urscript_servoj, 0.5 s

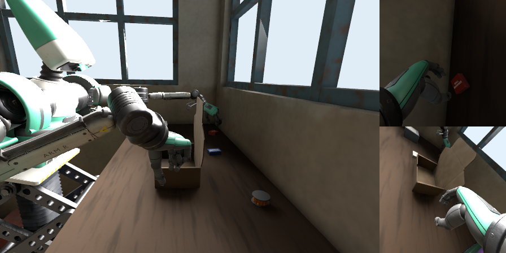R joints 39 72 -9 107 108 -74 -38, 495 -292 135, 7 15 -99, 49 85 17, 40, tips 15 19 124, 23 74 125, 6 75 125, -10 40 66, -21 39 60. L joints 98 42 -77 36 -82 49 113, 765 444 78, 33 34 -88, -72 70 0, 49, tips 15 -15 125, 24 -78 126, 6 -79 125, -10 -40 66, -21 -39 59. Torso joints 161. Base. Camera 509 -704 360, 8 96 -25, 100 -8 2
servoj([0.6722, 1.2638, -0.1505, 1.8701, 1.8919, -1.2936, -0.6632]) # right
rq_move(148) # right
set_thumb([0.015, 0.019, 0.124]) # right
set_index([0.023, 0.074, 0.125]) # right
set_middle([0.006, 0.075, 0.125]) # right
set_ring([-0.010, 0.040, 0.066]) # right
set_little([-0.021, 0.039, 0.060]) # right
servoj([1.7059, 0.7312, -1.3498, 0.6271, -1.4310, 0.8619, 1.9762]) # left
rq_move(125) # left
set_thumb([0.015, -0.015, 0.125]) # left
set_index([0.024, -0.078, 0.126]) # left
set_middle([0.006, -0.079, 0.125]) # left
set_ring([-0.010, -0.040, 0.066]) # left
set_little([-0.021, -0.039, 0.059]) # left
set_torso([0.161])
set_base([0.000, 0.000, 0.0000])

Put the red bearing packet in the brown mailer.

rq_move(147) # right
set_middle([0.006, 0.074, 0.125]) # right
set_ring([-0.010, 0.041, 0.066]) # right
servoj([1.6853, 0.7255, -1.3455, 0.6183, -1.4240, 0.8445, 1.9632]) # left
rq_move(75) # left
set_thumb([0.015, -0.006, 0.125]) # left
set_index([0.024, -0.089, 0.126]) # left
set_middle([0.006, -0.089, 0.125]) # left
set_ring([-0.010, -0.040, 0.065]) # left
set_little([-0.022, -0.039, 0.058]) # left
